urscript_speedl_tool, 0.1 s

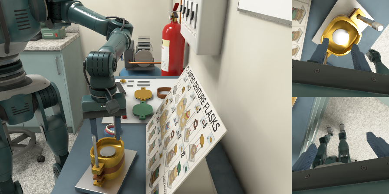R -446 122 488, 0 100 0, -76 0 -65, 110. L -110 379 540, -1 100 -2, -98 -1 -18, 50. Base. Camera 1347, 0 43 90, 100 0 0

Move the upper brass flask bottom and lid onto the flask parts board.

speedl(in_tool([0.000, 0.000, 0.000, 0.00, 0.00, 0.00]), a=5) # right
rq_move(0) # right
speedl(in_tool([0.005, 0.004, 0.017, -0.01, -0.02, 1.06]), a=5) # left
rq_move(138) # left
set_base([0.000, 0.000, 0.00])
